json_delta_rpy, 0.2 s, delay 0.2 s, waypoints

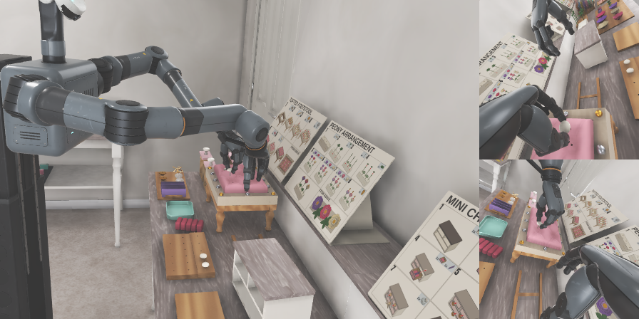R 652 12 277, -1 0 -100, 23 97 0, 76, tips 17 1 124, 28 93 125, 6 93 125, -13 40 66. L 573 232 234, 5 7 -100, -81 59 0, 8, tips 16 -29 123, 25 -61 125, 6 -45 64, -14 -42 57. Base. Camera 677 -1238 759, -5 95 -32, 99 8 8

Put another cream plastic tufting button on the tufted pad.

{"right": {"position": {"x": -0.3, "y": -0.3, "z": -0.5}, "rotation": {"roll": -0.3, "pitch": 0.1, "yaw": -0.4}, "thumb": {"thumb_x": 0.5, "thumb_y": 0.1, "thumb_z": 0.0}, "index": {"index_x": -0.1, "index_y": 0.1, "index_z": 0.0}, "middle": {"middle_x": 0.0, "middle_y": 0.0, "middle_z": 0.1}, "ring": {"ring_x": -0.1, "ring_y": -0.1, "ring_z": -0.9}}, "left": {"position": {"x": 24.4, "y": 87.6, "z": -6.7}, "rotation": {"roll": 0.3, "pitch": -0.1, "yaw": -2.1}, "grip": 0.00, "thumb": {"thumb_x": 2.4, "thumb_y": -9.8, "thumb_z": -2.2}, "index": {"index_x": -0.9, "index_y": 10.0, "index_z": -3.3}, "middle": {"middle_x": 0.0, "middle_y": 0.0, "middle_z": 0.7}, "ring": {"ring_x": 0.2, "ring_y": 1.3, "ring_z": 0.7}}, "base": {"forward": -0.1, "left": 0.1, "turn_left": 0.0}}
